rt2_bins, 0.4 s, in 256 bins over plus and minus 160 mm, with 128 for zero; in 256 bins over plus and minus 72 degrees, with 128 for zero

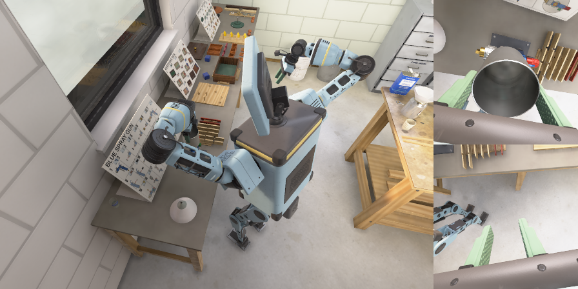R 269 -415 1222, 26 21 -94, 65 -76 1, 40. L 400 164 1125, 6 -8 -100, 51 -85 9, 86. Base. Camera -245 659 2079, 41 -45 -79, -73 -68 1

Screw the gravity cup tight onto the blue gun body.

0 128 128 128 128 128 128 161 134 123 128 133 131 128 78 128 128 128
